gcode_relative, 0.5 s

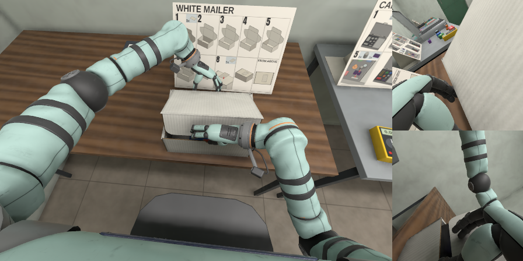R 333 14 139, 22 48 -85, 8 86 50, 41, tips 12 13 104, 18 66 106, 4 66 105. L 542 18 95, -24 0 -97, -7 100 2, 68, tips 11 1 105, 16 -80 106, 3 -80 105. Base. Head 6 54. Camera 129 7 567, 47 6 -88, 10 -100 -1

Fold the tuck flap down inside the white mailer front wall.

T1 G91 G1 X-0.6 Y-0.2 Z-0.5 A0.0 B0.4 C-1.5 S40.3
T1 M100 (middle) -0.2 -0.3 0.9
T2 G91 G1 X0.0 Y0.0 Z0.0 A0.0 B0.0 C0.0 S67.9
